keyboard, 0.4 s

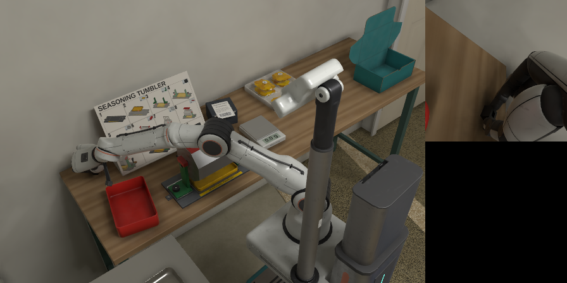R -562 1195 1219, -1 82 57, -100 0 -1, 5, tips 22 49 175, 22 86 176, 9 64 89, -15 61 80, -31 60 72. Base. Camera 1218, -4 66 75, 100 7 0

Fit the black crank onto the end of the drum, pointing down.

> d2 r16 s3 x5
